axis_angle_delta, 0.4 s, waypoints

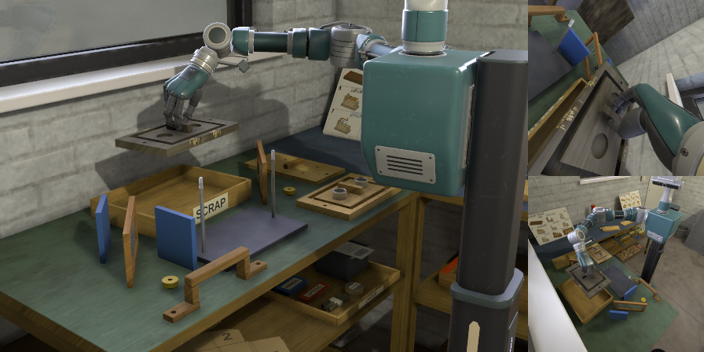R 680 -100 1086, 27 2 -96, 4 100 4, 11, tips 14 35 124, 23 61 125, 6 61 125, -10 43 56, -22 42 51. Base. Camera -316 1100 1486, 50 -80 -33, -85 -53 -1

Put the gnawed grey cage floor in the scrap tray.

position: 2.8 -0.9 -7.1; rotation: -0.76 -0.65 -0.03 0.5; gripper: 0.0; thumb: 0.1 2.4 -1.0; index: -0.1 -1.2 -0.4; middle: 0.0 -1.4 -0.7; ring: 0.0 0.0 0.0; little: 0.1 -0.1 0.1
base: 0.0 0.0 0.0
